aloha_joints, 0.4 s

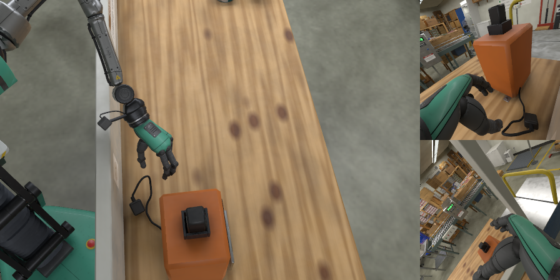R joints 82 48 -34 117 -95 76 -69, 418 -51 636, 6 94 -33, 95 -16 -27, 96, tips 15 -12 123, 21 106 124, 4 106 125, -13 107 122, -28 104 102. L joints 41 106 -84 127 -15 -12 127, 354 354 145, 21 -35 -91, -97 -19 -16, 60, tips 15 -10 125, 24 -84 125, 7 -84 125, -10 -40 66, -22 -39 60. Torso joints 452. Camera 740 55 1175, -28 39 -88, 79 61 3
[0.717, 1.846, -1.459, 2.222, -0.254, -0.215, 2.219, 0.62, 0.015, -0.010, 0.125, 0.024, -0.084, 0.125, 0.007, -0.084, 0.125, -0.010, -0.040, 0.066, -0.022, -0.039, 0.060, 1.428, 0.841, -0.598, 2.037, -1.653, 1.324, -1.206, 1.00, 0.015, -0.012, 0.123, 0.021, 0.106, 0.124, 0.004, 0.106, 0.125, -0.013, 0.107, 0.122, -0.028, 0.104, 0.102, 0.452]

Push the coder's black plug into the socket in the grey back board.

[0.682, 1.753, -1.406, 2.360, -0.074, -0.705, 2.146, 0.63, 0.015, -0.009, 0.124, 0.024, -0.085, 0.125, 0.007, -0.084, 0.125, -0.010, -0.040, 0.067, -0.021, -0.039, 0.060, 1.429, 0.840, -0.598, 2.037, -1.654, 1.324, -1.206, 1.00, 0.015, -0.012, 0.123, 0.021, 0.106, 0.124, 0.004, 0.106, 0.125, -0.013, 0.107, 0.122, -0.028, 0.104, 0.102, 0.452]
